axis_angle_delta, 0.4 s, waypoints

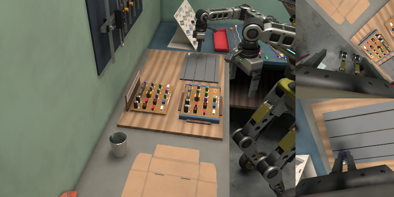R 284 -512 92, 0 0 -100, 44 90 0, 13. L 490 191 326, 0 0 -100, 0 -100 0, 110. Base. Camera 1054 882 905, -23 -76 -60, -95 32 -3

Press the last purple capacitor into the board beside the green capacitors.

right position: 2.6 9.3 0.8; rotation: 0.01 0.00 1.00 35.7; gripper: 0.0
left position: 0.0 0.0 0.0
base: 0.0 0.0 0.0
